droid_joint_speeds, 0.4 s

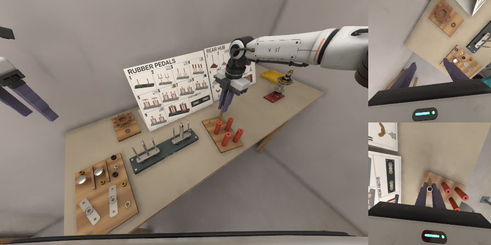R joints 107 22 -122 62 -64 75 -89, 593 -196 103, 1 0 -100, -85 -53 -1, 16. L joints -35 114 41 91 110 -94 3, 434 453 228, 0 0 -100, -22 -97 0, 92. Torso joints 381. Base. Head -1 48. Camera 149 -1 498, 67 -1 -75, -2 -100 0

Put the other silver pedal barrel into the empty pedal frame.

[0.28, -0.11, 0.18, 0.32, 0.05, 0.22, 0.05, 1.00, 0.00, 0.00, 0.00, 0.00, 0.00, 0.00, 0.00, 0.28, 0.000, 0.000, 0.000, 0.000, 0.00, 0.00]
